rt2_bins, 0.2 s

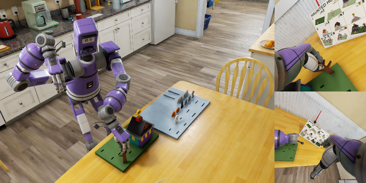R 418 -275 497, 0 0 -100, 99 -15 0, 96, tips 15 -12 123, 21 106 124, 4 106 125, -13 107 122. L 674 -100 129, 8 3 -100, -97 -24 -8, 1, tips 15 -39 125, 24 -55 125, 7 -54 125, -10 -43 56. Base. Camera 1500 -505 1111, -71 44 -55, 56 83 -5

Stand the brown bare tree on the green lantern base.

0 128 128 128 128 128 128 0 128 128 128 128 128 128 128 128 128 128 128 128 128 127 124 128 128 128 255 128 128 128 128 128 128 128 128 128 128 128 128 128 128 128
